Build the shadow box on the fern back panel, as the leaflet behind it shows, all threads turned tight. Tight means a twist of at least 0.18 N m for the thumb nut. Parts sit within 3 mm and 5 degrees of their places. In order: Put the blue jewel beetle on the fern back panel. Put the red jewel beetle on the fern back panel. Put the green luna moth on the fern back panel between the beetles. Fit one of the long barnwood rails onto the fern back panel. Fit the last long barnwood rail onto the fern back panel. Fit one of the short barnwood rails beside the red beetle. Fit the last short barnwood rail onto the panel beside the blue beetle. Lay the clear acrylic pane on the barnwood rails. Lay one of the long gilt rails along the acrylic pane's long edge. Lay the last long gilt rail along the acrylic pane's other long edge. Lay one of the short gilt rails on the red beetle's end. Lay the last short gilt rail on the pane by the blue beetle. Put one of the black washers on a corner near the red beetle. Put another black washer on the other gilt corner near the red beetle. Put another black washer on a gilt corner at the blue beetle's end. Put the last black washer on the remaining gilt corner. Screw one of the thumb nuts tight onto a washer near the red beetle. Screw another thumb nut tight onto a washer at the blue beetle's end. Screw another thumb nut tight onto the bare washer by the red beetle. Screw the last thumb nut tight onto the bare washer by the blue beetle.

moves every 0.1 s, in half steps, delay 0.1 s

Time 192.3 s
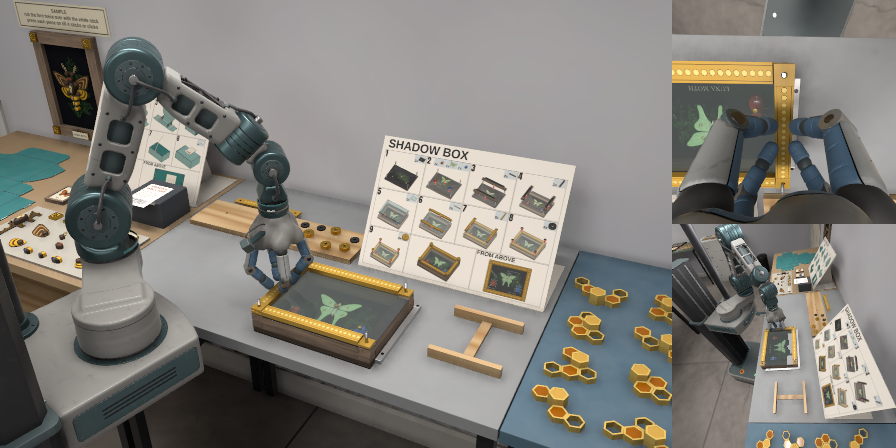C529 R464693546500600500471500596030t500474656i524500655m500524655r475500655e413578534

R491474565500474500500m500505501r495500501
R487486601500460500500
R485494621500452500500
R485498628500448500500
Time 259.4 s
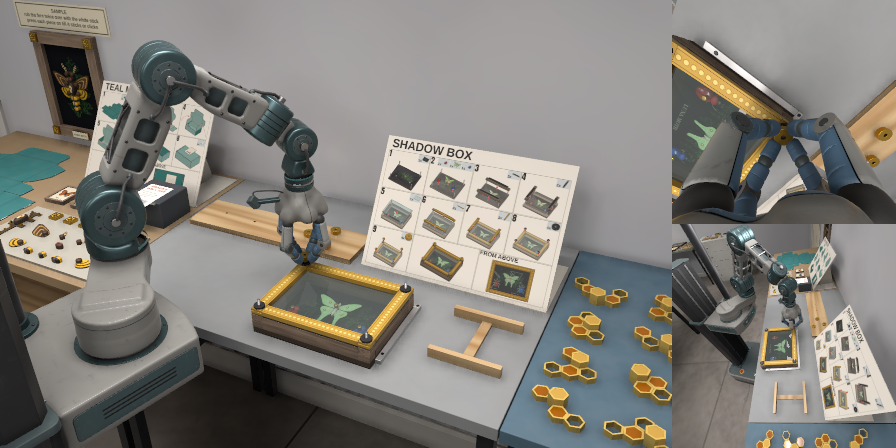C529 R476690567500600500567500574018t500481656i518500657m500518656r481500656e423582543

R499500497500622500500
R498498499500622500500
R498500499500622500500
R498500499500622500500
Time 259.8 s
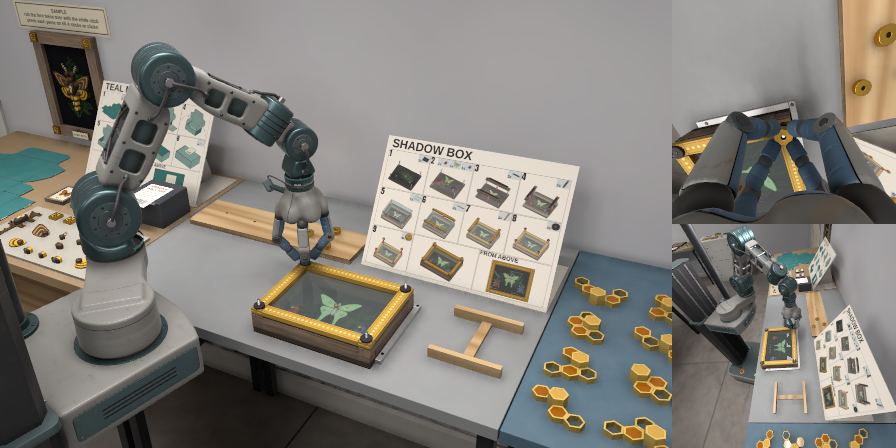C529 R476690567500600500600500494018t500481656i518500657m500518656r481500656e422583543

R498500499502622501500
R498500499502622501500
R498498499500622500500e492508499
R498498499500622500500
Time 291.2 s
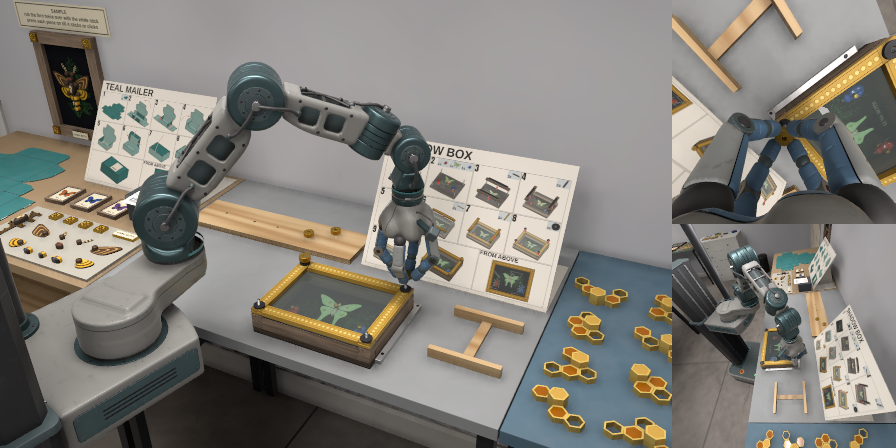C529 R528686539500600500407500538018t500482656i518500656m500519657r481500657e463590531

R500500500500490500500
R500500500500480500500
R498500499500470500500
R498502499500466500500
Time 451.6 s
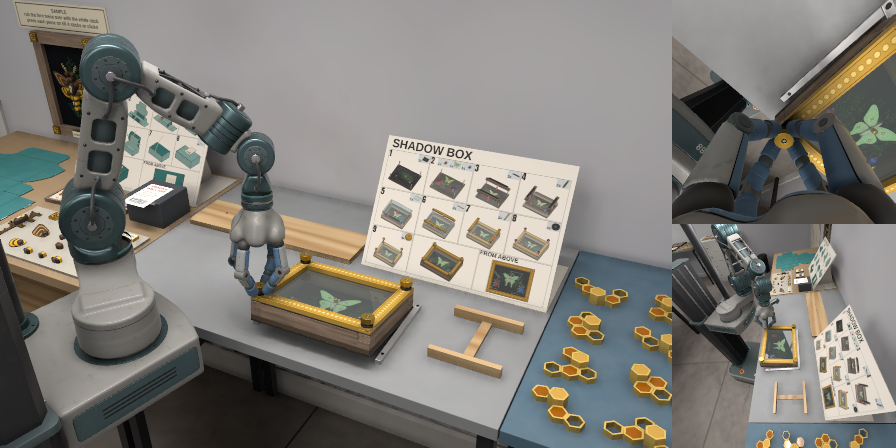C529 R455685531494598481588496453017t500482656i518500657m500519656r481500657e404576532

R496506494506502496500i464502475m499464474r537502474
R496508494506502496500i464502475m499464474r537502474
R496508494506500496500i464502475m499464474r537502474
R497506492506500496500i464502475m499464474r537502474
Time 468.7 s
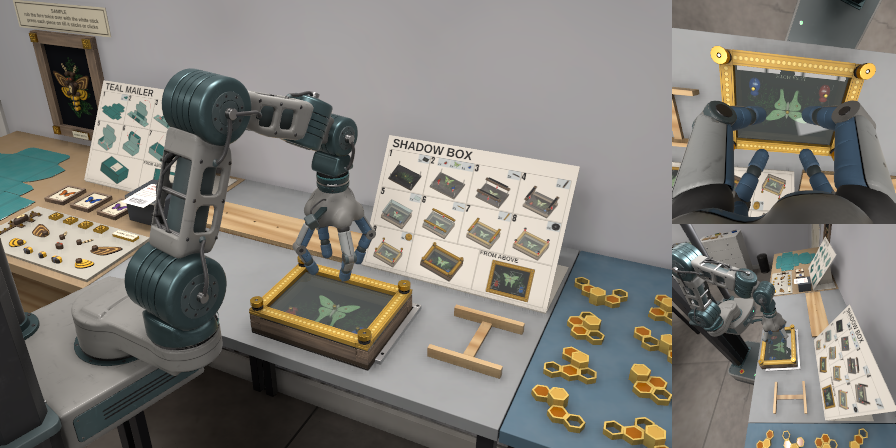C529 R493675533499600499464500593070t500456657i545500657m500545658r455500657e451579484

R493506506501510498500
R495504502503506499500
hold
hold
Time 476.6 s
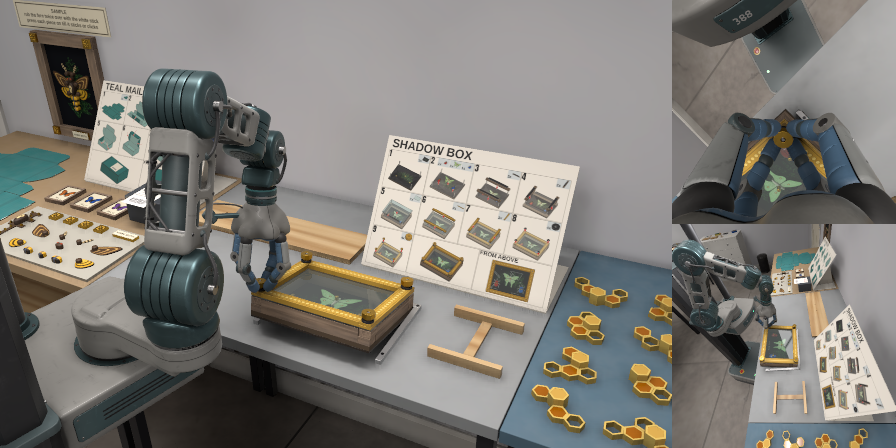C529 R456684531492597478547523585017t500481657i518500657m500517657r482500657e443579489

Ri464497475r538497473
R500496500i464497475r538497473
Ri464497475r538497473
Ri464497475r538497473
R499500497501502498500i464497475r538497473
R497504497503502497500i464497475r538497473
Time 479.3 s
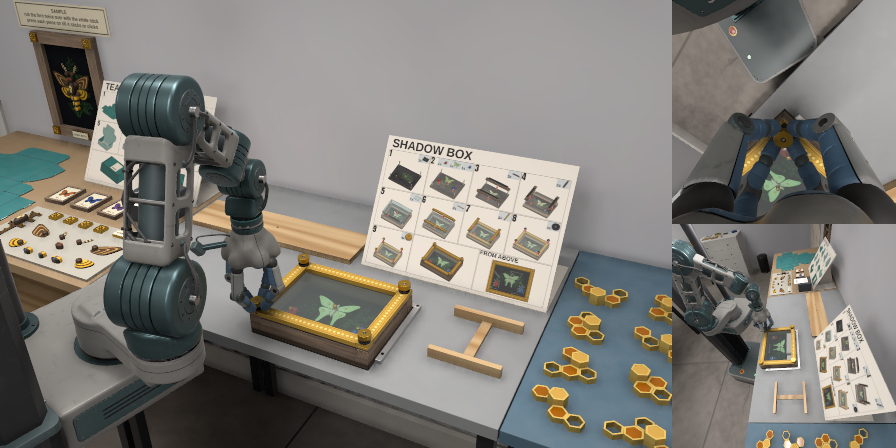C529 R454692528501600498548502587017t500481657i518500657m500518657r482500657e437577480

Rt500526485i464496474r538496472
Ri464496474r538496472
Ri464496474r538496472
Ri464496474r538496472
R499496502503502499500i464496474r538496472
Ri464496474r538496472
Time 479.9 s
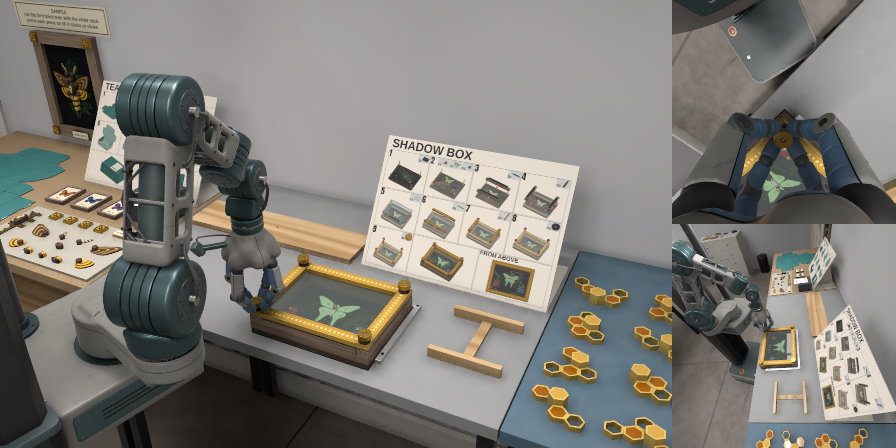C529 R454692528501600498548502587017t500481657i518500657m500518657r482500657e437577480

Ri464496474r538496472
Ri464496474r538496472
Ri464496474r538496472
Ri464496474r538496472
Ri464496474r538496472
Ri464496474r538496472
Ri464496474r538496472
Ri464496474r538496472
Ri464496474r538496472
Ri464496474r538496472
Ri464496474r538496472
Ri464496474r538496472
Ri463496474r538496472
Ri463496474m501467477r538496472
Ri463496474m501467477r538496472
Ri463496474m501467477r538496472
Ri463496474m501467477r538496472
Ri463496474m501467477r538496472
Ri463496474m501467477r538496472
Ri463496474m501467477r538496472
Ri463496474m501467477r538496472
Ri463496474m501467477r538496472
Ri463496474m501467477r538496472
Ri463496474m501467477r538496472
Ri463496474m501467477r538496472
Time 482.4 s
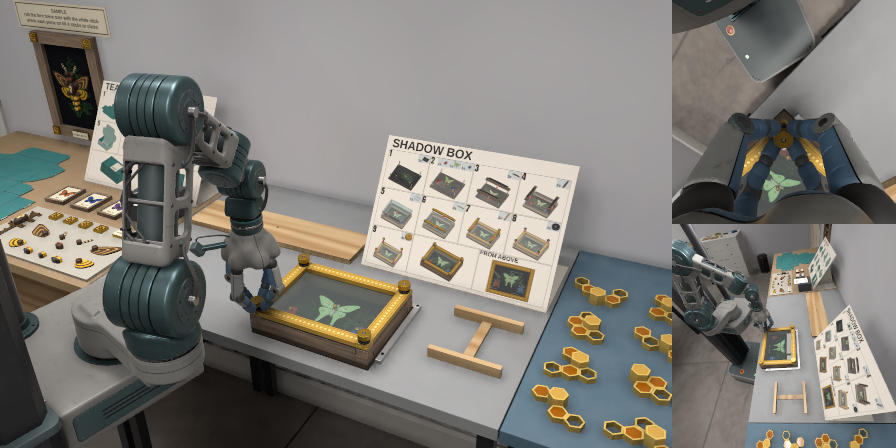C529 R454692528501600499549501587017t500481657i518500657m500518657r482500657e436577479

Ri463496474m501467477r538496472
Ri463496474m501467477r538496472
Ri463496474m501467477r538496472
Ri463496474m501467477r538496472
Ri463495474m501467477r538496472
Ri463495474m501467477r538496472
Ri463495474m501467477r538496472
Ri463495474r538496472
Ri463495474r538495472
Ri463495474r538495472
Ri463495474r538495472
Ri463495474r538495472
Ri463495474r538495472
Ri463495474r538495472
Ri463495474m501467478r538495472
Ri463495474m501467478r538495472
Ri463495474m501467478r538495472
Ri463495474r538495472
Ri463495474r538495472
Ri463495474r538495472
Ri463495474r538495472
Ri463495474r538495472
Ri463495474r538495472
Ri463495474r538495472
Ri463495474r538495472
Ri463495474r538495472
Ri463495474m501467478r538495472
Ri463495473m501467477r538495471
Ri463495473m501467477r538495471
Ri463495473m501467477r538495471
Ri463495473m501467477r538495471
Ri463495474m501467478r538495472
Ri463495473m501467477r538495471
Ri463495473m501467477r538495471
Ri463495473m501467477r538495471
Ri463495473m501467477r538495471
R500500500500500500500t500520489i471497481m501475484r530497480
Rt500507497i489498495m500491496r511498495
Rt500499500i501500500m500501500r499500500
Rt500497500i503500500m500503500r497500500
Rt500495500i505500500m500505500r495500500
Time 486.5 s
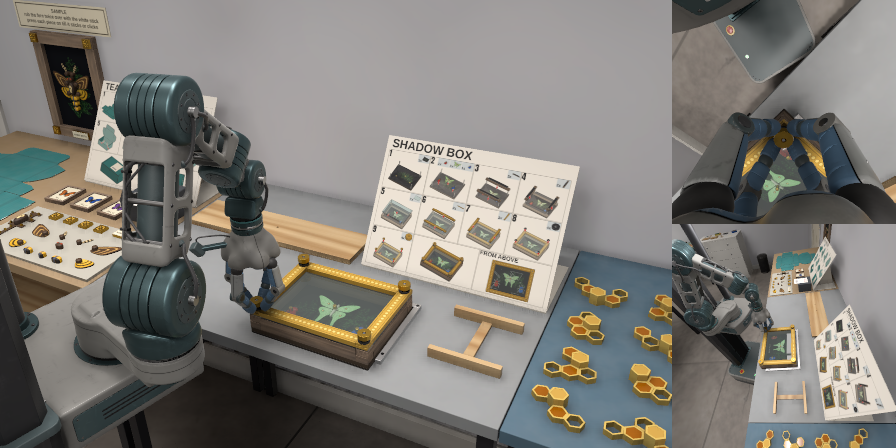C529 R454692528501600499549501587020t500480657i519500657m500519657r480500658e436577479

Rt500483499i517500499m500518499r483500499
Rt500476500i524500500m500525500r476500500
Rt500481500i520500500m500520500r480500500
Rt500491500i511500500r489500500
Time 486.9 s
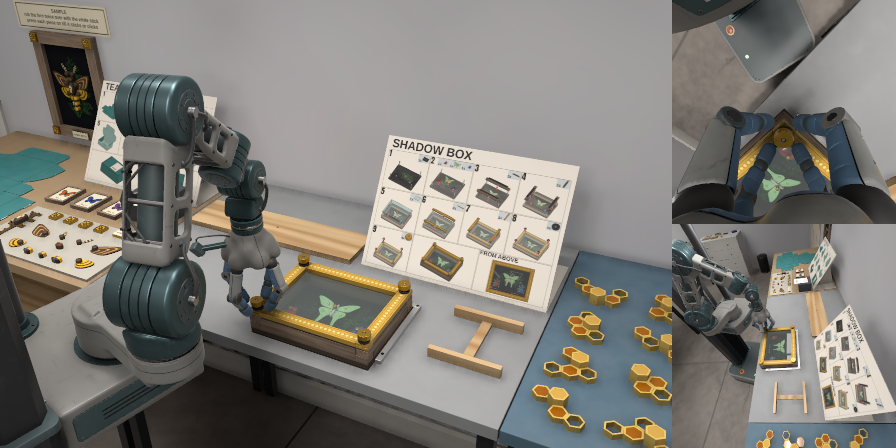C529 R454692528501600499549501587050t500464657i533500657m500533657r467500658e436577479

Ri504500500
hold
hold
R500496500
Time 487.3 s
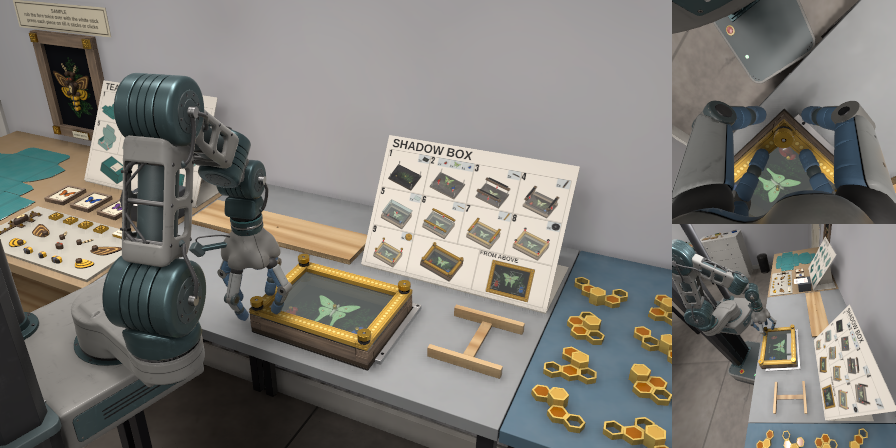C529 R454692528501600499549501587070t500456657i544500657m500545657r456500658e436577479

R504480500500496500500
R514462502500490500500
R548464509499472502500
R580476515499452502500
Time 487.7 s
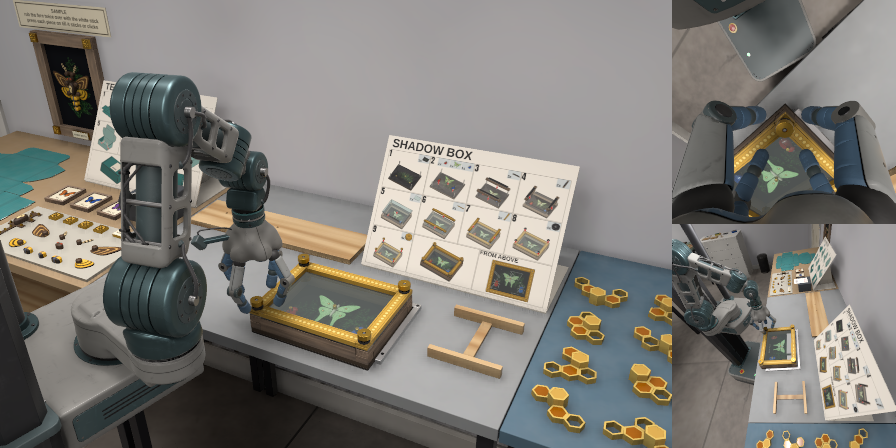C529 R456687528501600499544500590070t500456657i544500657m500545657r456500658e436576477

R600490519500440500500
R605496519500438500500
R602498515500440500500
R595500515500444500500
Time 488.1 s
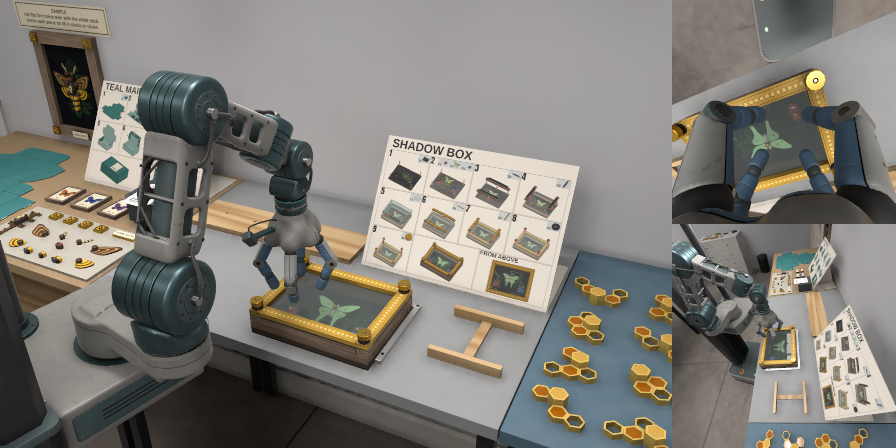C529 R477685532500600499503501600070t500456657i544500657m500545657r456500658e444578482

R575500511501454498500
R552500510501468498500
R526500504501484498500
hold
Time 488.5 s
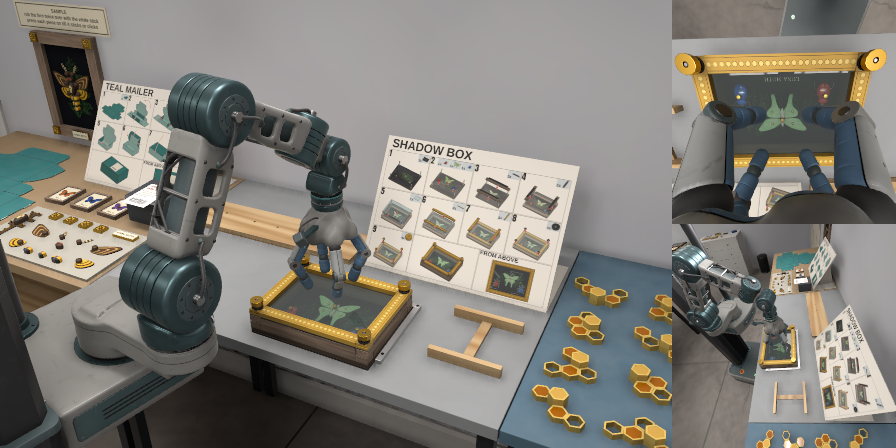C529 R491685534500600499473500596070t500456657i544500657m500545657r456500658e453581487

hold
hold
R479500498500512500500t500505500i495500500m500495500r506500500
R457500493500526500500t500511500i488500500m500488500r512500500
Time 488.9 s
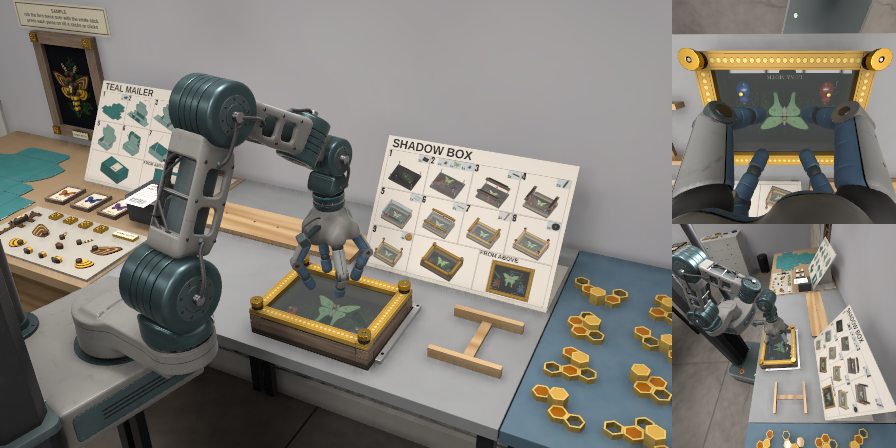C529 R491685534500600500473500596070t500456657i544500657m500545657r456500658e453581487

R433500490500540500500t500511500r512500500e462492476
R417502486500550500500t500511500i488500500m500488500r511500500
R407502484500554500500t500503499i495500498m500495498r506500498
R405502485500556500500t500512496i482500494m500482494r518500493
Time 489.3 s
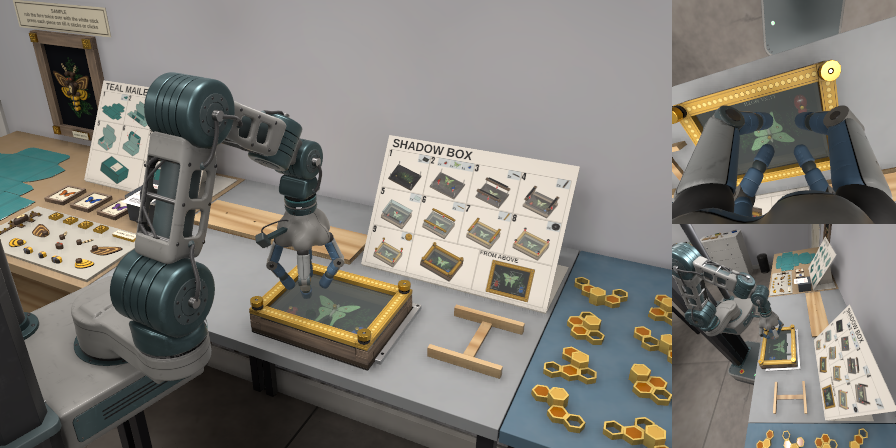C529 R476685532501600500504500600044t500469657i531500657m500532657r469500658e446579483

R408504487502556501500t500503499i496500499m500496499r505500498
R415508485501552503500t500510497i486500495m500486495r515500495
R435516489501540503500t500497502i503500502m500503502r497500502
R457524493499526502500t500505498i492500497m500492497r507500497
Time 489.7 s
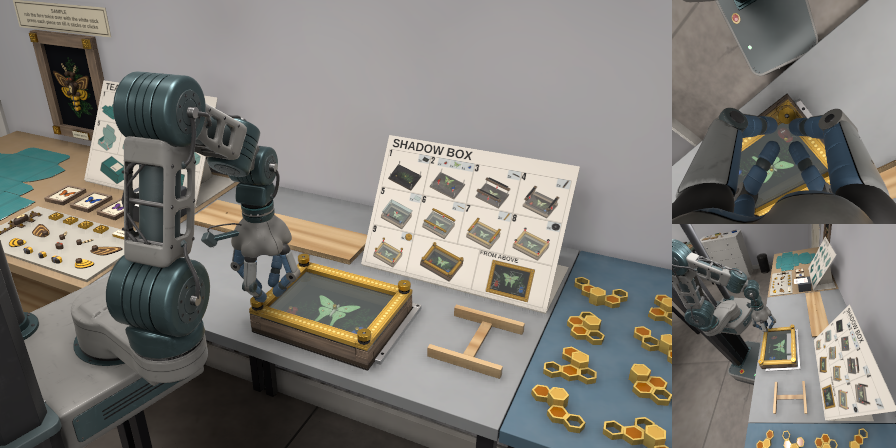C529 R458687529501600500541500591025t500476655i520500654m500521654r481500653e437576477

R480528496499512502500t500495503i509500504m500509504r490500504
R494526500t500496502
R500516500
Rr495500502
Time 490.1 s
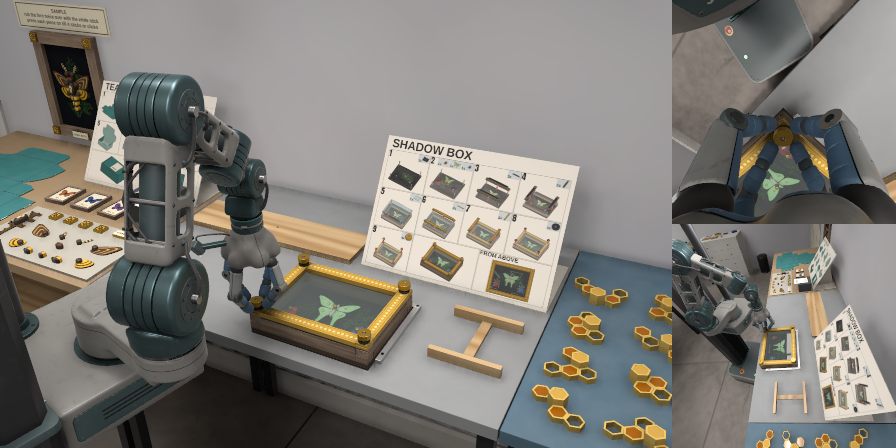C529 R454692528500600500549500587034t500473657i526500656m500526656r474500656e437576479

Rr498500501
hold
Rt500505500i496500500m500496500r504500500
Rr505500500
Rt500505500i496500500m500496500r505500500
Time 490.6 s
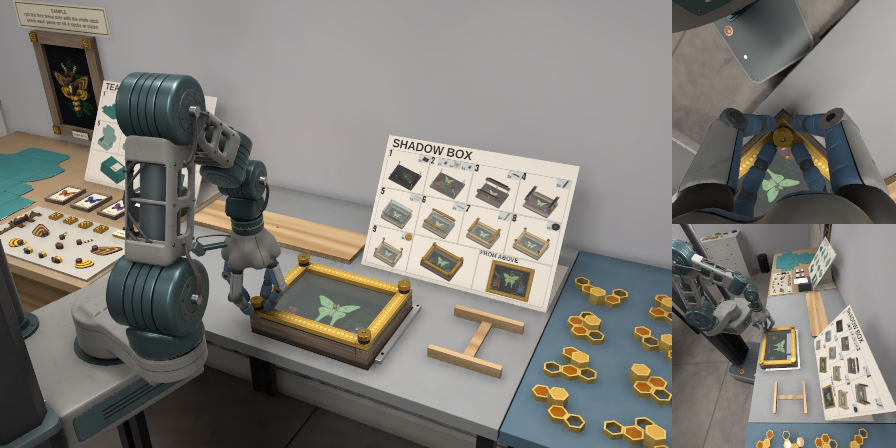C529 R454692528500600500549500587034t500474657i527500657m500527657r473500657e437577479

Rt500505500i496500500m500496500r505500500
Rt500505500i496500500m500496500r505500500
Rt500505500i496500500m500496500r505500500
Rt500499500i496500500m500496500r505500500
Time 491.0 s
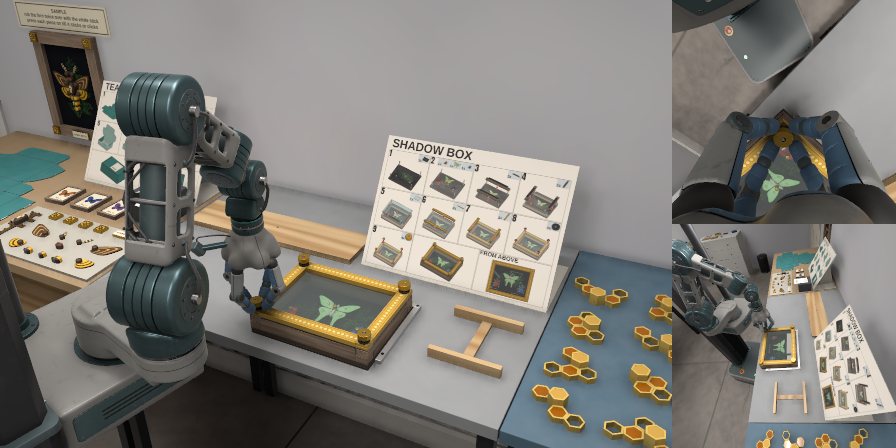C529 R454692528500600500549500587024t500479658i522500657m500522657r479500658e437577479

Ri496500500m500496500r500500499
R501502503i500500501m500496500r499500499
Rm500498500
Rt500510495i486500493m500488493r516500493
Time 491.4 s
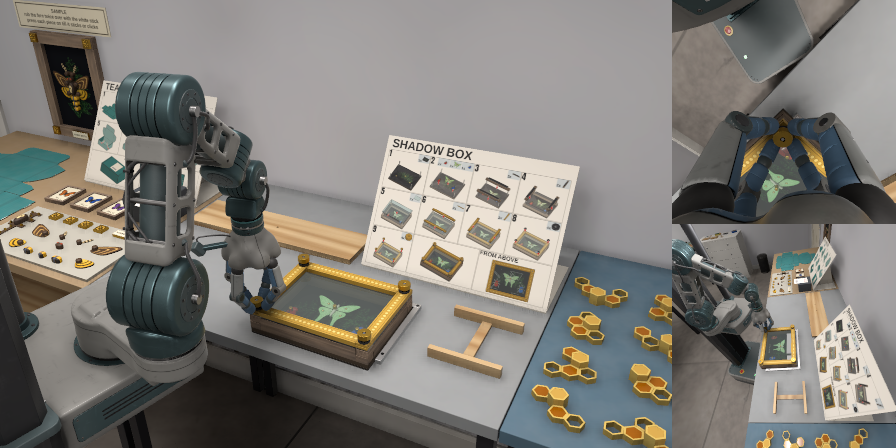C529 R454692528500600500549500587023t500477658i520500658m500519658r478500657e437577479

Rt500517492i476500487m500479488r525500488
Rt500515493i479500488m500482490r522500490
Rt500516492i476500486m500479488r524500487
Rt500518491i473500483m500476485r528500484
Rt500521489i469500480m500472482r531500480
Rt500523487i466500477m500469479r534500477
R500498500500502500500t500525486i463500474m500466476r537500474
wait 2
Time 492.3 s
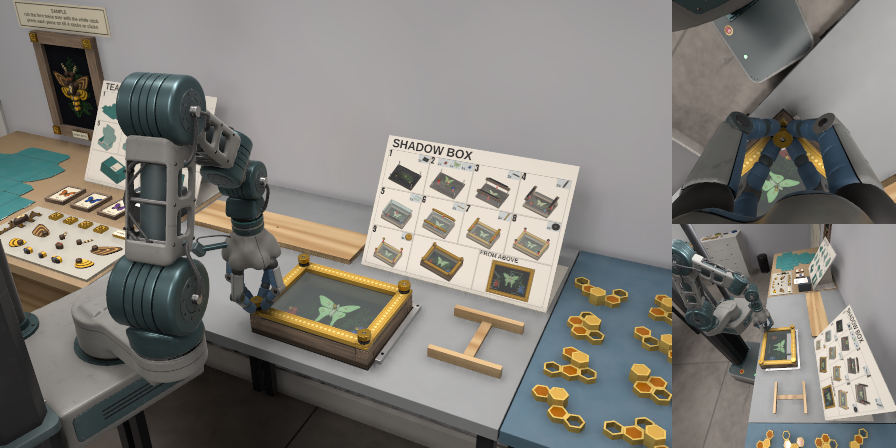C529 R454692528500600500549500587017t500480657i518500657m500517656r482500657e437577479

hold
R499496502497500501500
R501494503493500501500
R503488503491502501500
R503484503488502502500
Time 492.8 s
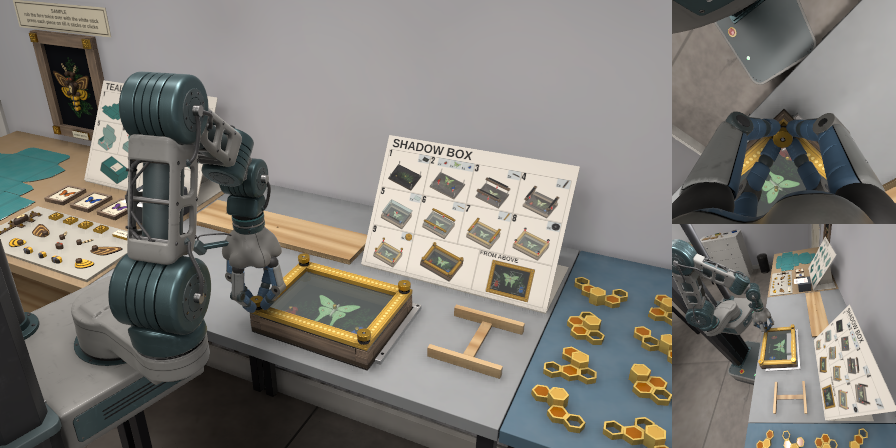C529 R454692528500600497548503588017t500480657i518500657m500516656r482500657e438577481

R504480506488502504500
R504482506488500504500
R503488503491500501500
R500494500
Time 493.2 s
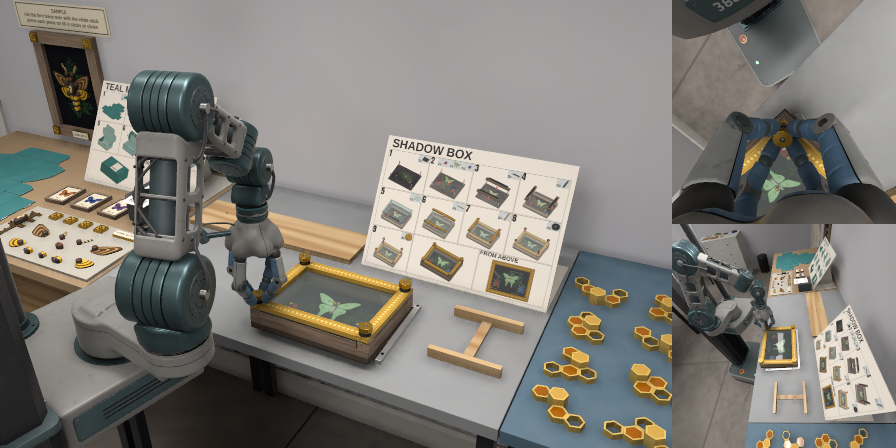C529 R455689529498599488548512587017t500480657i518500657m500516656r482500657e440578485

hold
hold
R506476511488502508500m501467477r538500473
R513456522475502514500
R517446533470500516500
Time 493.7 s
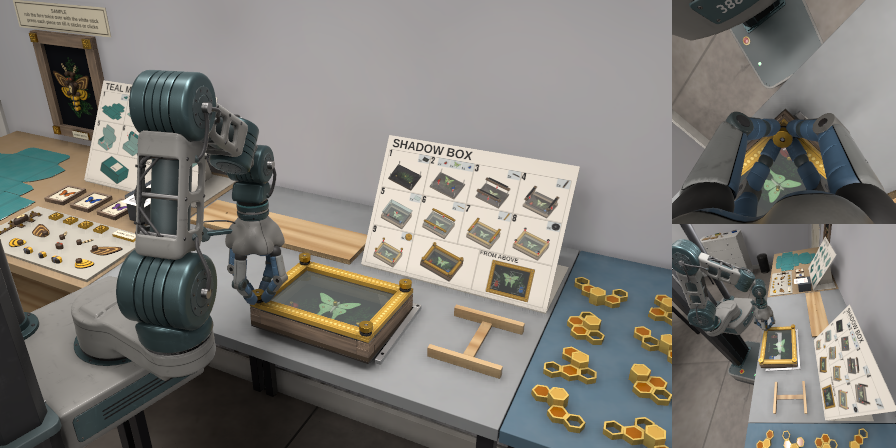C529 R455688530496599485548515586017t500480657i518500657m500516656r482500657e441578486

R518448531470500516500
R515456526476502512500
R510472517484502507500
R503484508492500503500
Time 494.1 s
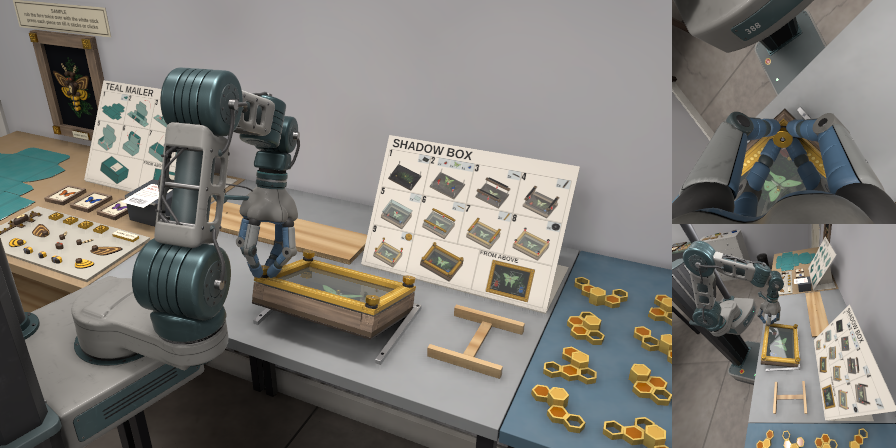C529 R458677536485593466545537581017t500480657i518500657m500517656r482500657e448581498

R501490503e503510508
R499494502497502501500
hold
Rm501467477r538500472
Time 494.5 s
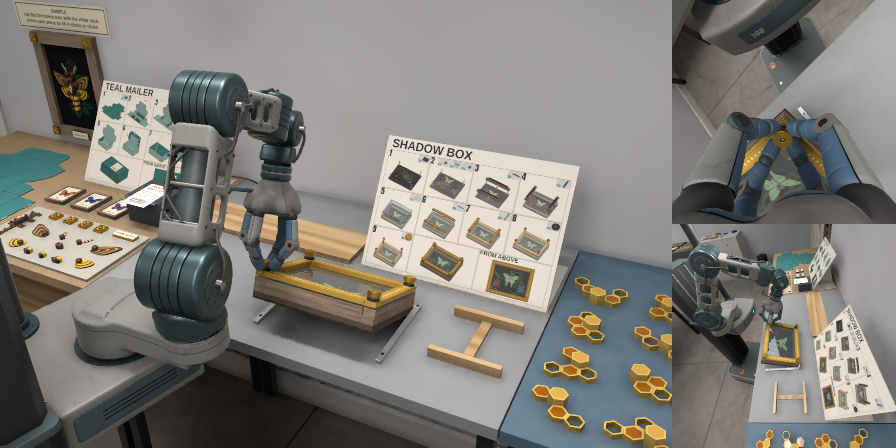C529 R459676537483591462544541580017t500480657i518500657m500517656r481500657e449583501

Ri464499473m501467477
Rm501467477
R498498499501500498500m501467477
R497500497503500497500m501467477
R496502494504502495500m501467477
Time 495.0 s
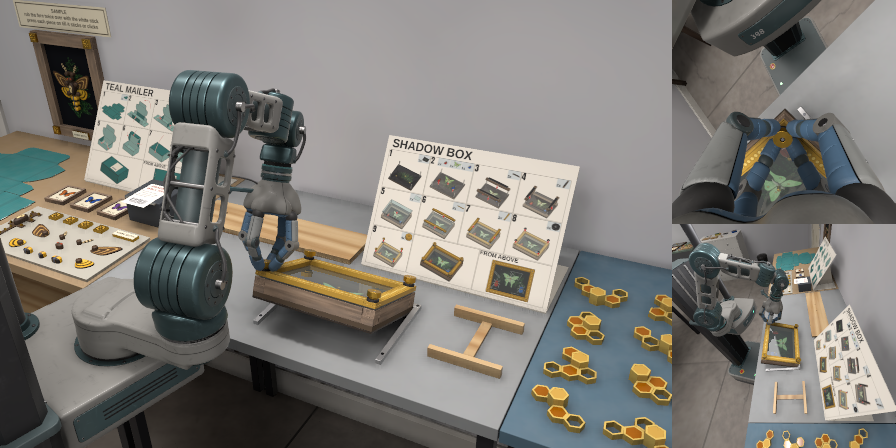C529 R459676537483591463544541580017t500480657i518500657m500517656r482500657e449583501

R495504491504502495500i464499474m501467477
R495504491505500498500i464499474m502467477
R495506491505500498500i464499474m502467477
R495506491506502496500i464499474m502467477
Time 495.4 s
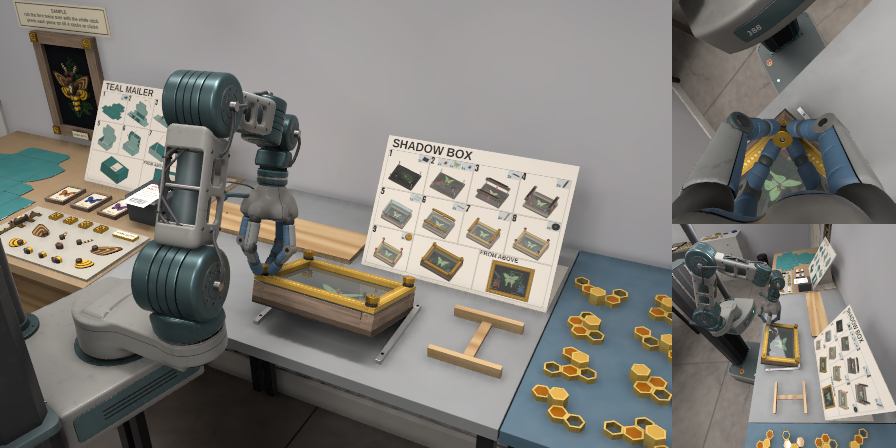C529 R458678536486593467545536581017t500480657i518500657m500517656r481500657e447582497

R495508491507502494500i464499474m502467477
R495508491507500494500i464499474m502467477
R495508491506500496500i464499474m502467477
R497508492506502496500i464499474m502467477r539499471
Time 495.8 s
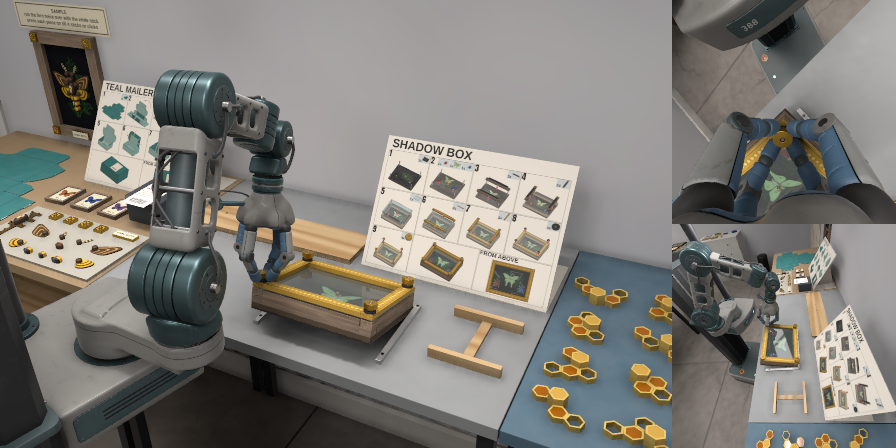C529 R457680534489595471546530583017t500480657i518500657m500517656r481500657e445580494

R497508492509502495500i464499474m502467477
R497506492i464499474m502468477
R497504492505502498500i464499474m502468477
Ri464499474m502468477
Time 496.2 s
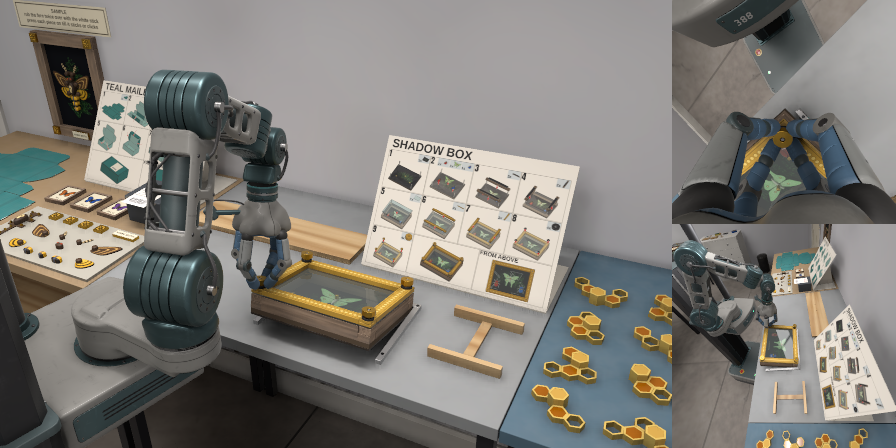C529 R456683532491597477547525585017t500480657i518500657m500517656r482500657e443579490

R501498498501500498500i464499474m502468478r539499471
R500496500i464499474m502468478r539499471
Ri464499474m502468478r539499471
Ri464499474m502468478r539499471
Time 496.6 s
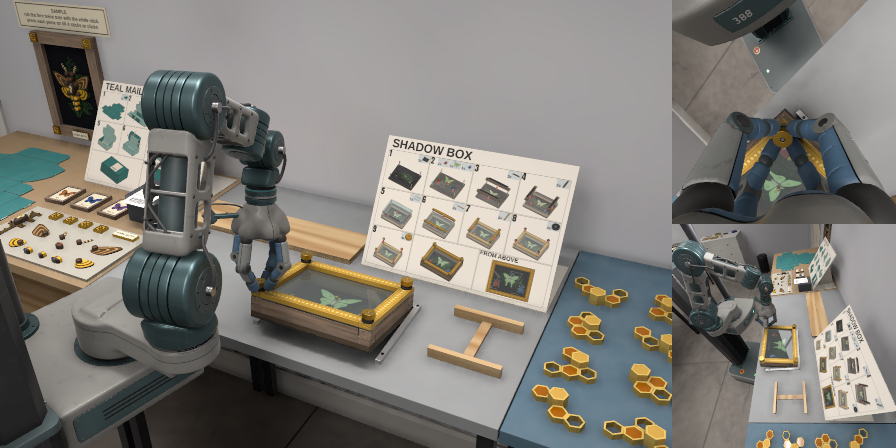C529 R456684532492597478547523585017t500480657i518500657m500517656r482500657e443579489

Rt500524486i464499474m502468478r539499471
R498500499501502498500i464499474m502468478r539499471
R499502497i464499474m502468478r539499471
R499500497501502498500i464499474m502468478r539499471
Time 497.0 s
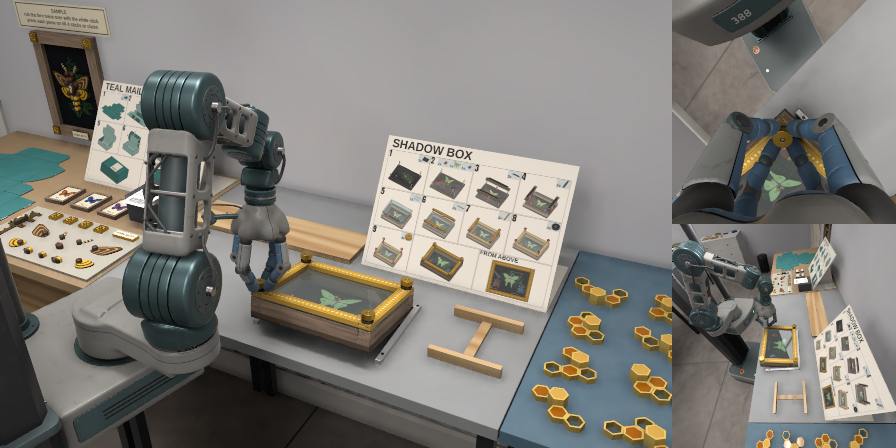C529 R456684532493597479547522585017t500480657i518500657m500517656r482500657e442579489

Ri464499474m502468478r539499471
Ri464499474m502468478
Ri464499474m502468478r539499470
Ri464499474m502468478r539499470
R499500497503502499500i464499474m502468478r539499470
R498502495503502497500i464499474m502468478r539499470
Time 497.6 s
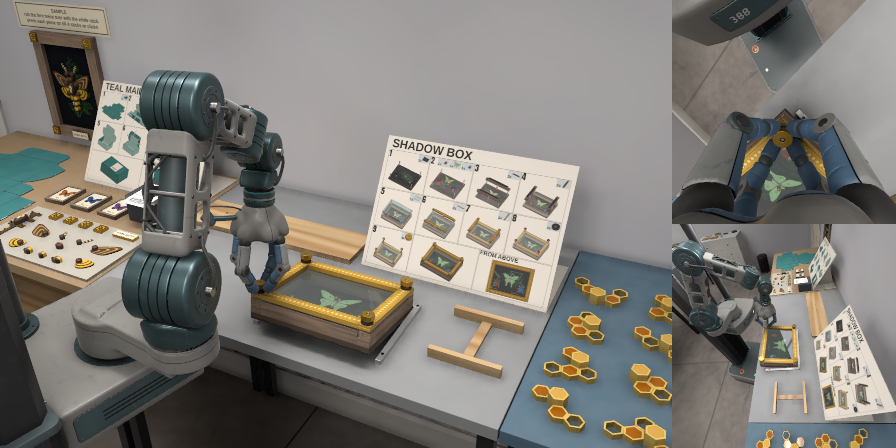C529 R456685531493598480548521585017t500480657i518500657m500517656r482500657e442579489

R498500495i464499474m502468478r539499470
Ri464499474m502468478r539499470
R500496500500500500500i464499474m503468478r539499470
R500496500t501524486i464499474m503468478r539499470
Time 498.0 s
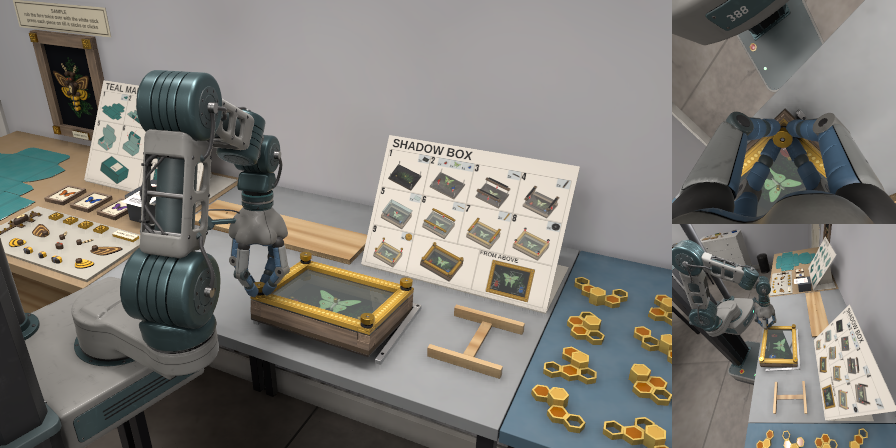C529 R455685531494598481548519585017t500480657i518500657m500517656r482500657e441579488

Rt501524486i464499474m503468478r539499470
Rt501524486i464499474m503468478r539499470
R499500497501502498500t501524486i464499474m503468478r539499470
R498504495503502497500t501524486i464499474m503468478r539499470
R497508492506502496500t501524486i464499474m503468478r539499470
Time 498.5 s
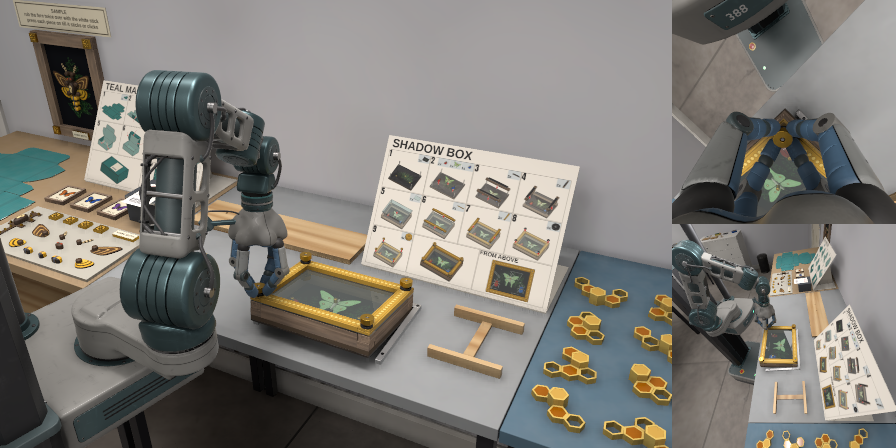C529 R455686530495598482548518586017t500480657i518500657m500517656r482500657e441579487

R496508494508500497500t501524486i464499474m503468478r540499470
R496508494506500496500t501524486i464499474m503468478r540499470
R498506495506500496500i464499474m503468479r540499470
R498506495506502496500i464499474m503468479r540499470
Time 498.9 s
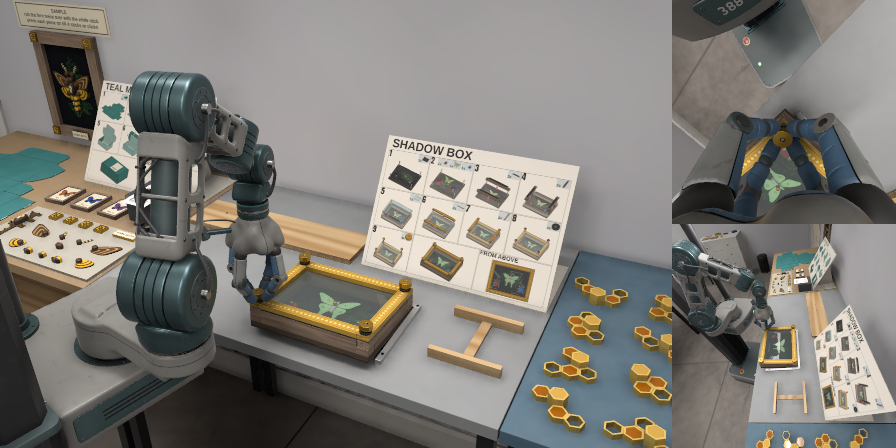C529 R454689529498599487548512587017t500480657i518500657m500517656r482500657e440578485

R498506495506502496500t501524486i464499474m503468478r540499469
R498506495505502498500t501524486i464499474m503468478r540499469
R497504497505500498500t501524486i464499474m503468478r540499469
R499502497505500498500t501524486i464499474m503468478r540499469
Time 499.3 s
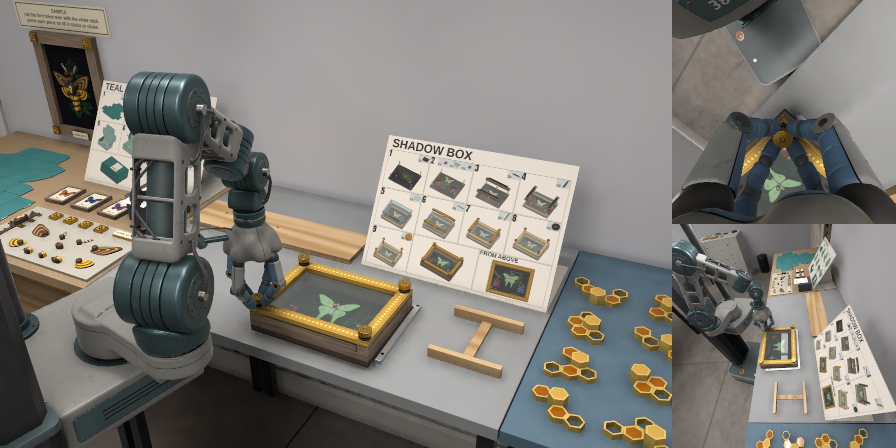C529 R454691528500600492549507587017t500480657i518500657m500517656r482500657e438578483

R499502497507502499500t501524486i464499473m503468478r540499469
R499502497507502499500i464499474m503469479r540499470
R499500497506500500500i464499474m503469479r540499470
R501498498i464499474m503469479r540499470
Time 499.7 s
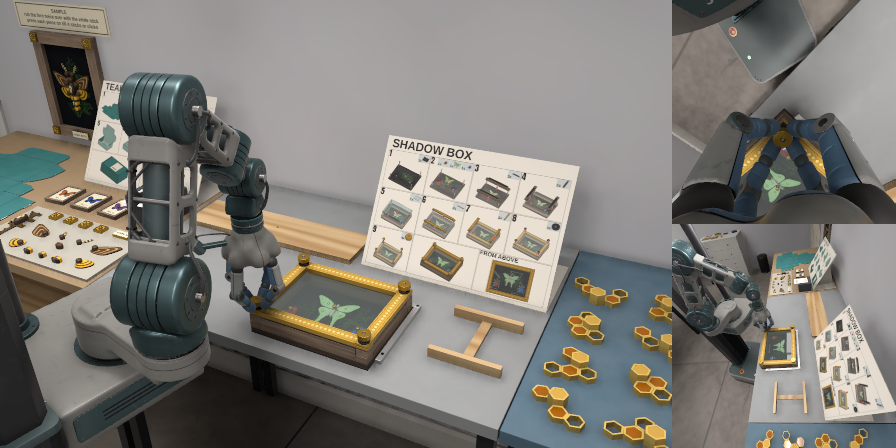C529 R454692528501600497549502587017t500480657i518500657m500517656r482500657e437577480

Rt501524486i464499473m503468478r540499469
Rt501524486i464499473m503468478r539499469
Ri464499474m503469479r539499470
Ri463499474m503469479r539499470
Ri463499474m503469479r539499470
Rt501524487i463499474m503469479r539499470
Rt501524487i463499473m503469479r539499470
Ri463499473m503469479r539499470
Ri463499473m503469479r539499470
Rt501524486i463499473m503469479r539499469
Rt501524486i463499473m503469479r539499470
Rt501524486i463499473m503469479r539499470
Rt501524486i463499472m503469479r539499469
Rt501524486i463499472m504469479r539499469
Rt501524486i463499472m504469479r539499469
Rt501524486i463499472m504469479r539499469
Rt501524486i463499473m504469479r539499470
Rt501524486i463499472m504469479r539499469
Rt501524486i463499472m504469479r539499469
Rt501524486i463499472m504469479r539499469
Rt501524487i463499473m504469480r539499470
Rt501524487i463499473m504469480r539499470
Rt501524486i463499472m504469479r539499469
Rt501524486i463499472m504469479r539499469
Rt501524486i463499472m504469479r539499469
Rt501524486i463499472m504469479r539499469
Rt501524486i463499472m504469479r539499469
Rt501524486i463499472m504469479r539499469
Rt501524486i463499472m504469479r539499469
Rt501524486i463499472m504469479r539499469
Rt501524486i463499472m504469479r539499469
Rt501524487i463499473m504469480r539499470
Rt501524487i463499473m504469480r539499470
Rt501524486i463499472m504469479r539499469
Rt501524486i462499472m504469479r539499469
Rt501524486i462499472m504469479r539499469
Rt501524487i463499473m504469480r539499470
Rt501524487i463499473m504469480r539499470
Rt501524486i463499472m504469479r539499469
Rt501524486i462499472m504469480r539499470
Rt501524486i462499472m504469479r539499469
Rt501524487i463499473m504469480r539499470
Rt501524487i463499473m504469480r539499470
Rt501524487i463499473m505469480r539499470
Rt501524486i462499472m505469480r539499470
Rt501524486i462499472m505469480r539499470
Rt501524486i462499472m505469480r539499470
Rt501524487i463499473m505470480r539499470
Rt501524487i463499473m505470480r539499470
Rt501524486i462499472m505470480r539499470
Rt501524486i462499472m505470480r539499470
Rt501524486i462499472m505470480r539499470
Rt501524487i463499473m505470480r539499470
Rt501524487i463499473m505470480r539499470
Rt501524486i462499472m505470480r539499470
Rt501524486i462499472m505470480r539499470
Rt501524486i462499472m505470480r539499470
Rt501524486i463499472m505470480r539499470
Rt501524486i463499472m505470480r539499470
Rt501524486i463499472m505470480r539499470
Rt501524486i462499472m505470480r539499470
Rt501524486i462499472m505470480r539499470
Rt501524486i463499472m505470480r539499470
Rt501524486i463499472m505470480r539499470
Rt501524486i463499472m505470480r539499470
Rt501523486i462499472m505470480r539499470
Rt501523486i462499472m505470480r539499470
Rt501523486i463499472m505470480r539499470
R500500500t501518491i470499481m503476486r531499479
Rt500506497i489500495m502492496r511500494
Rt500499500i501500500m500501500r499500500
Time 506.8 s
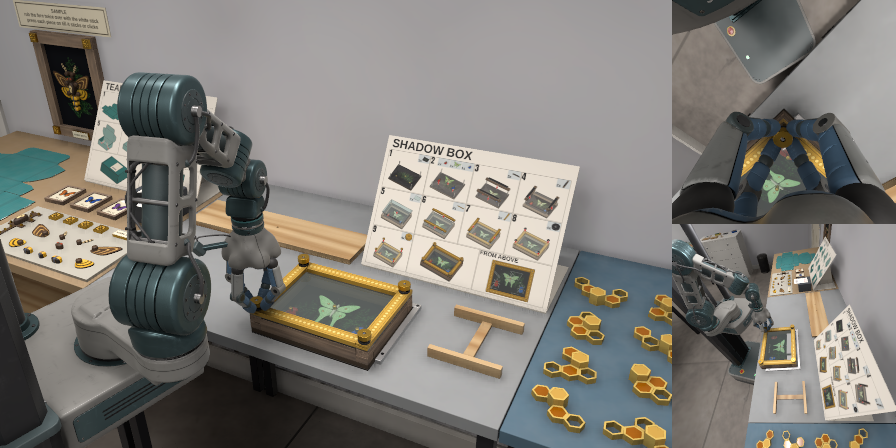C529 R454692528501600498549501587018t500480657i518500657m500517657r481500657e437577480

R500500500500500500500t500497500i503500500m500503500r497500500
Rt500496500i505500500m500505500r496500500
Rt500483500i518500500m500520500r482500500
Rt500476500i525500500m500526501r475500500
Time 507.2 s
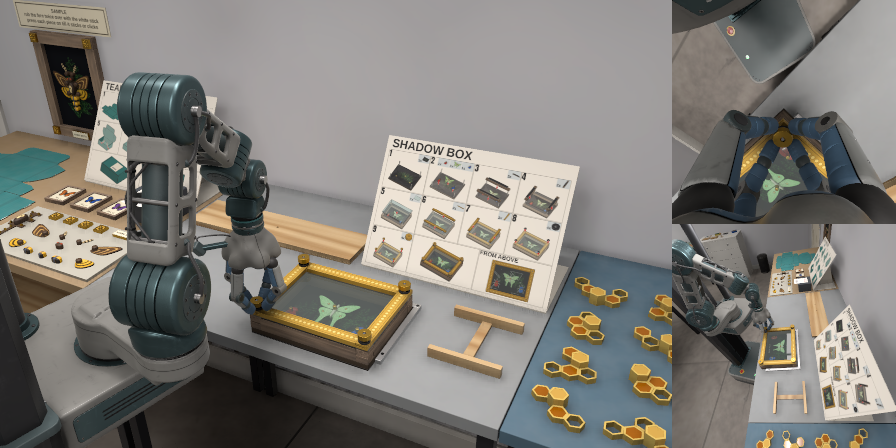C529 R454692528501600498549501587026t500476657i523500657m500521657r478500657e437577480

Rt500482500i520500500m500521500r480500500
Rt500492500i511500500m500515500
Rm500509500r497500500
Rm500507500
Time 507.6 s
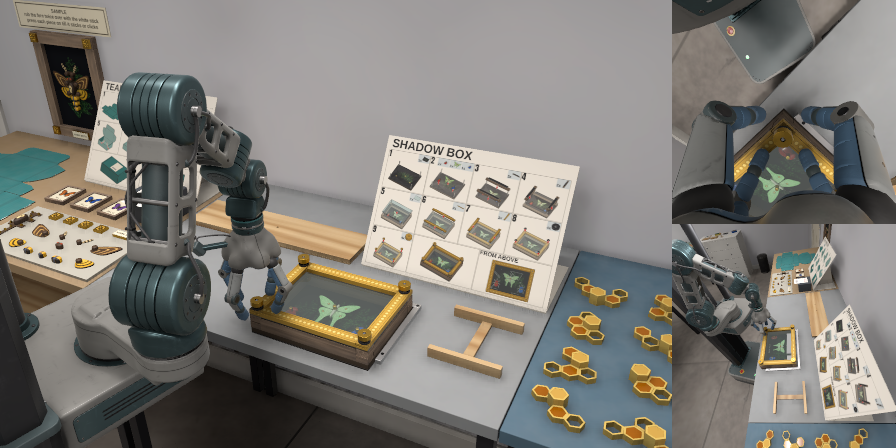C529 R454692528501600498549501587070t500455657i544500658m500545657r456500657e437577480

Rm500504500
R500496500m500502500
R504480502500498500500m500500501
R514462503500492500500m500497500
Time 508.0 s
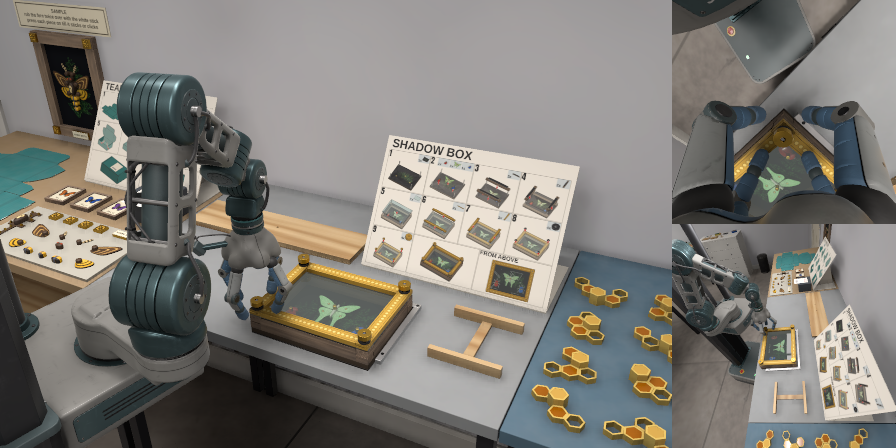C529 R454692528500600498549501587075t500455657i544500658m500549657r456500657e437577480

R546464508500472500500m500496500
R581476513502452501500m500496500
R601490517500440500500
R605496517500438500500
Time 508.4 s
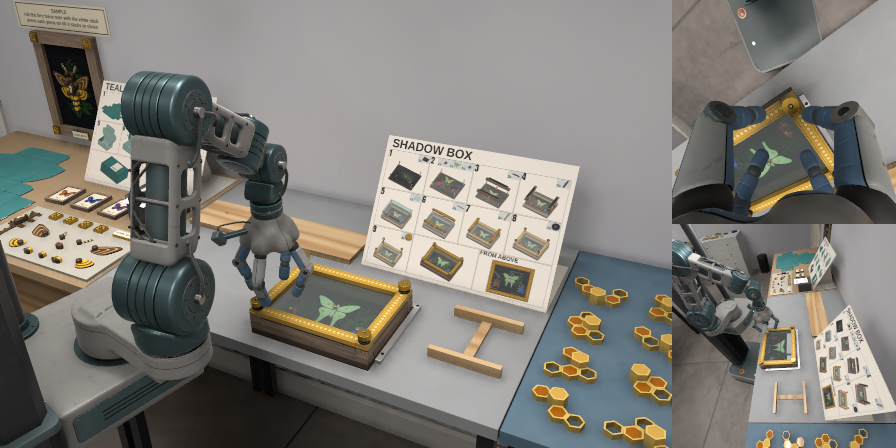C529 R466685530500600499526501597071t500455657i544500658m500546657r456500657e439576478

R601498517500438500500
R595498517500442500500
R575500513501456498500
R550500510501470498500e523516512
